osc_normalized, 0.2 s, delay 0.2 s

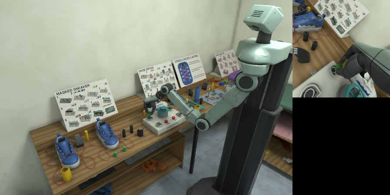R 265 -600 123, 1 -4 -100, 37 -93 4, 7, tips 19 36 149, 21 70 150, 8 54 76, -14 52 67. Base. Camera 1084 420 952, -54 -70 -47, -79 62 -1

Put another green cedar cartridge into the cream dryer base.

[0.002, 0.000, -0.002, 0.000, 0.000, 0.000, 1.00, 0.000, 0.000, 0.000, 0.000, 0.000, 0.000, 0.000, 0.000, 0.000, 0.000, 0.000, 0.000, 0.000, 0.000, 0.000]
